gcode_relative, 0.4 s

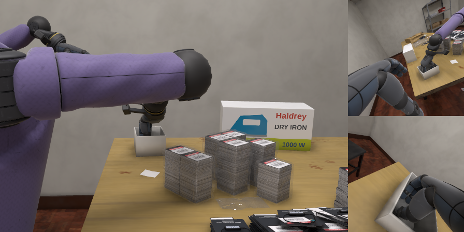R 633 -44 20, -1 1 -100, 63 78 0, 19, tips 16 20 106, 26 54 107, 7 54 107. L 568 184 213, -5 -34 -94, -79 59 -16, 83, tips 17 11 104, 26 -92 107, 7 -92 107. Camera -75 -767 326, 74 64 -21, 66 -75 1

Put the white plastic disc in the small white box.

T1 G91 G1 X0.0 Y0.0 Z0.0 A0.0 B0.0 C0.0 S31.0
T1 M100 (thumb) 0.4 -9.4 0.9
T1 M100 (index) 0.0 10.1 1.1
T1 M100 (middle) 0.0 8.6 0.6
